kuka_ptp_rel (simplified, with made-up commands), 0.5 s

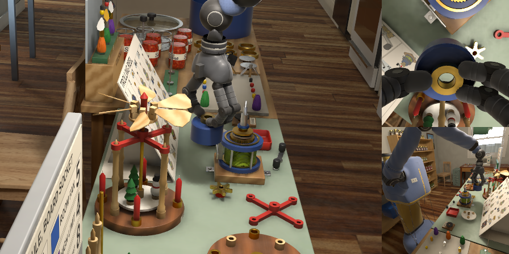R joints 131 -2 -122 89 -58 42 40, 747 176 180, 0 -1 -100, -78 63 0, 27, tips 0 -26 158, 15 23 160, -15 23 160. Torso joints 504. Base. Camera 642 1600 807, 9 -91 -41, -99 -13 7

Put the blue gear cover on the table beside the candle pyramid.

PTP_REL {A1 -7.69, A2 -3.68, A3 -2.70, A4 -3.69, A5 2.87, A6 -5.59, A7 0.75}
GRIP(12.0)
